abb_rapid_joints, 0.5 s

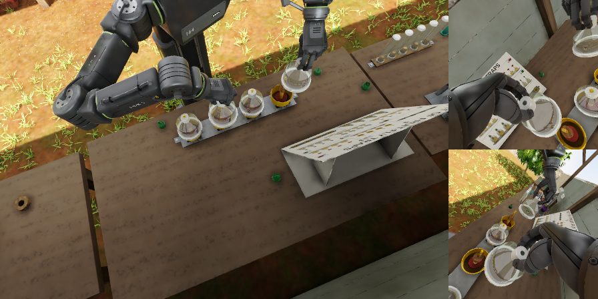R joints 79 65 -61 121 107 -73 -11, 414 -168 257, -8 3 -100, 37 93 0, 20, tips 12 21 104, 20 54 105, 5 54 105, -8 36 47, -18 35 43. L joints 106 48 -92 116 87 -60 37, 487 81 268, -5 -7 -100, -80 60 0, 21, tips 12 -21 104, 20 -55 106, 5 -55 105, -8 -35 47, -18 -35 43. Torso joints 692. Base. Camera 749 -383 841, -33 19 -92, 65 75 -8
T_ROB_R: MoveAbsJ [78.5,65.4,-60.6,121.2,107.5,-73.1,-10.7], vmax, fine, tool0;
T_ROB_R: g_MoveTo 20.5;
T_ROB_R: Set_thumb [12.0,20.9,104.3];
T_ROB_R: Set_index [19.6,53.6,104.9];
T_ROB_R: Set_middle [4.9,54.4,105.2];
T_ROB_R: Set_ring [-8.1,35.9,47.4];
T_ROB_R: Set_little [-18.4,34.9,42.7];
T_ROB_L: MoveAbsJ [106.4,48.3,-92.3,115.9,87.0,-60.3,37.0], vmax, fine, tool0;
T_ROB_L: g_MoveTo 21.0;
T_ROB_L: Set_thumb [12.0,-21.2,104.3];
T_ROB_L: Set_index [19.8,-54.9,105.6];
T_ROB_L: Set_middle [5.2,-54.7,105.2];
T_ROB_L: Set_ring [-8.0,-35.3,47.1];
T_ROB_L: Set_little [-18.3,-34.9,42.8];
Set_torso [692.4];
Set_base [0.0,0.0,0.0];

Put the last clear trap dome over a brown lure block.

T_ROB_R: MoveAbsJ [81.3,65.5,-62.9,124.0,111.2,-72.9,-13.4], vmax, fine, tool0;
T_ROB_R: g_MoveTo 5.7;
T_ROB_R: Set_thumb [11.7,29.9,102.3];
T_ROB_R: Set_index [19.1,49.9,103.9];
T_ROB_R: Set_middle [4.7,48.6,103.2];
T_ROB_R: Set_ring [-8.2,35.7,47.6];
T_ROB_R: Set_little [-18.2,34.9,42.6];
T_ROB_L: MoveAbsJ [107.0,50.3,-92.2,120.3,86.0,-61.0,40.3], vmax, fine, tool0;
T_ROB_L: g_MoveTo 6.1;
T_ROB_L: Set_thumb [13.5,-30.5,102.1];
T_ROB_L: Set_index [19.8,-50.1,103.5];
T_ROB_L: Set_middle [5.1,-50.0,103.6];
T_ROB_L: Set_ring [-8.2,-34.6,47.7];
T_ROB_L: Set_little [-18.0,-35.0,42.7];
Set_base [-0.1,0.1,0.0];
